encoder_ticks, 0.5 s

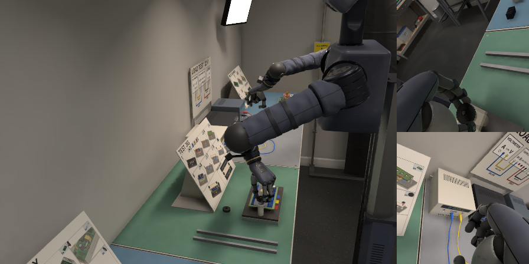R joints 16 83 -28 138 39 -82 83, 411 -360 312, 0 0 -100, 88 -48 0, 24, tips 16 20 106, 16 74 107, 6 43 74, -10 40 66, -21 39 59. L joints 65 18 -110 95 88 -92 -136, 316 105 101, 0 0 -100, 79 -62 0, 24, tips 15 -27 124, 24 -66 125, 6 -66 125, -10 -43 56, -22 -42 51. Torso joints 930. Base. Camera 171 1248 822, 30 -88 -36, -95 -30 -5
2228,2988,1731,3618,2497,1120,2995,24,16,20,106,16,74,107,6,43,74,-10,40,66,-21,39,59,2787,2251,794,3124,3054,996,499,24,15,-27,124,24,-66,125,6,-66,125,-10,-43,56,-22,-42,51,930,0,0,2048

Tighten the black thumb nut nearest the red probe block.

2227,2988,1731,3618,2497,1121,2995,24,16,20,106,16,74,107,6,43,74,-10,40,66,-21,40,59,2862,2136,599,3277,2779,942,135,10,15,-39,121,23,-59,124,6,-61,123,-10,-43,56,-21,-41,52,930,0,0,2048
